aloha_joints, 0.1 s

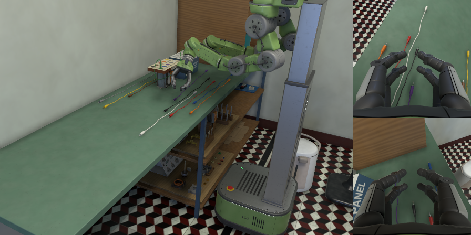R joints -19 -33 84 52 67 143 -40, 439 -285 140, 5 -82 -58, -96 13 -26, 22, tips 18 -19 147, 18 19 147, -18 19 146, -18 -19 146. L joints -13 -28 85 48 79 144 -35, 453 281 118, -2 68 -73, 92 30 25, 22, tips 18 19 147, 18 -19 147, -18 -19 146, -18 19 146. Torso joints 684. Base. Camera -280 1747 742, 40 -80 -44, -89 -46 3
[-0.224, -0.482, 1.480, 0.830, 1.374, 2.506, -0.610, 0.17, 0.018, 0.019, 0.147, 0.018, -0.019, 0.147, -0.018, -0.019, 0.146, -0.018, 0.019, 0.146, -0.331, -0.582, 1.470, 0.912, 1.170, 2.489, -0.691, 0.17, 0.018, -0.019, 0.147, 0.018, 0.019, 0.147, -0.018, 0.019, 0.146, -0.018, -0.019, 0.146, 0.684, 0.000, 0.000, 0.000]

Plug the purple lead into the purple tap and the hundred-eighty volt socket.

[-0.218, -0.484, 1.477, 0.836, 1.382, 2.499, -0.610, 0.17, 0.018, 0.018, 0.147, 0.018, -0.019, 0.147, -0.018, -0.019, 0.146, -0.018, 0.019, 0.146, -0.338, -0.580, 1.473, 0.906, 1.161, 2.497, -0.693, 0.17, 0.018, -0.018, 0.147, 0.018, 0.018, 0.147, -0.018, 0.019, 0.146, -0.018, -0.018, 0.146, 0.684, 0.001, -0.036, 0.000]
